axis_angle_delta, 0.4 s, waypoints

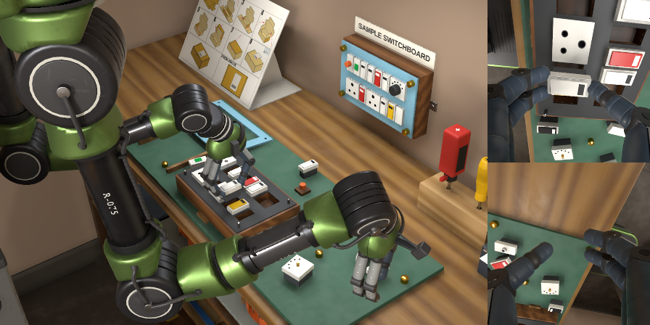R 460 -382 166, 0 0 -100, -92 -39 0, 33, tips 0 -26 145, 12 24 147, -12 24 146. L 442 60 109, 0 0 -100, 100 0 0, 39, tips 0 28 145, 12 -28 146, -12 -28 147. Base. Camera -122 -948 1006, 41 69 -59, 84 -55 -6

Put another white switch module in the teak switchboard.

right position: 0.0 0.0 0.0; gripper: 3.3; thumb: 0.0 0.0 0.0; index: 0.0 0.0 0.0; middle: 0.0 0.0 0.0
left position: -0.1 -0.1 -0.9; rotation: 0.44 0.90 0.00 1.5; gripper: 2.4; thumb: 0.0 -1.8 -0.5; index: 0.0 1.5 -0.4; middle: 0.0 1.5 -0.4
base: 0.0 0.0 0.0
